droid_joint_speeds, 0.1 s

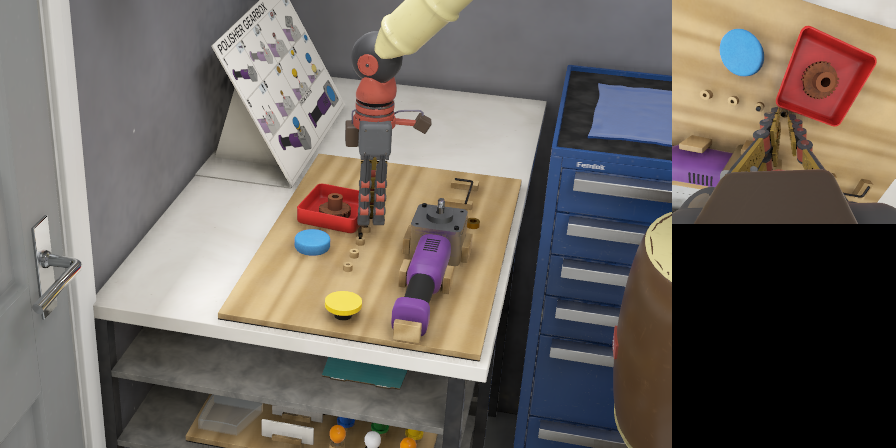R joints 12 24 30 84 0 42 -25, 625 -129 52, -1 0 -100, 23 -97 0, 12. Torso joints 258. Base. Camera 385 1549 943, 15 -87 -48, -98 -19 2

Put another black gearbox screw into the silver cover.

[0.00, 0.02, 0.02, 0.00, 0.00, -0.04, -0.01, 0.91, 0.000, 0.000, 0.000, 0.00]
